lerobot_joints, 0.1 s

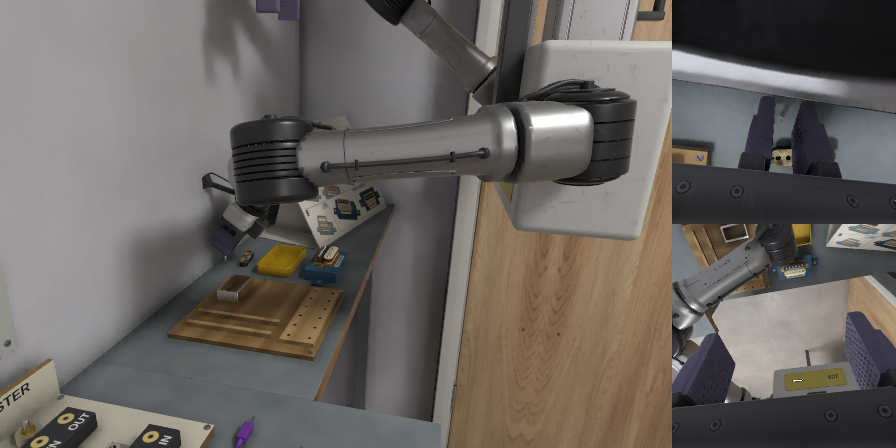R joints 129 4 -94 63 -54 106 -118, 500 30 487, 0 0 -100, 0 -100 0, 94. L joints 85 19 -103 91 49 -68 84, 618 40 47, 56 0 -83, 0 -100 0, 18. Torso joints 310. Base. Camera 211 849 381, 20 -93 -31, -97 -22 3
{"right_j1.pos": 128.7, "right_j2.pos": 4.1, "right_j3.pos": -93.9, "right_j4.pos": 62.5, "right_j5.pos": -54.5, "right_j6.pos": 106.2, "right_j7.pos": -117.7, "right_grip.pos": 100, "left_j1.pos": 84.7, "left_j2.pos": 19.5, "left_j3.pos": -103.5, "left_j4.pos": 91.4, "left_j5.pos": 49.2, "left_j6.pos": -68.3, "left_j7.pos": 84.5, "left_grip.pos": 19, "t1.pos": 310.2, "forward.pos": 0.0, "left.pos": 0.0, "turn_left.pos": 0.0}

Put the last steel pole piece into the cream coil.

{"right_j1.pos": 128.7, "right_j2.pos": 4.1, "right_j3.pos": -93.9, "right_j4.pos": 62.5, "right_j5.pos": -54.5, "right_j6.pos": 106.3, "right_j7.pos": -117.7, "right_grip.pos": 100, "left_j1.pos": 83.5, "left_j2.pos": 19.3, "left_j3.pos": -103.8, "left_j4.pos": 90.8, "left_j5.pos": 48.0, "left_j6.pos": -67.7, "left_j7.pos": 84.8, "left_grip.pos": 19, "t1.pos": 310.2, "forward.pos": -0.1, "left.pos": 0.0, "turn_left.pos": 0.0}
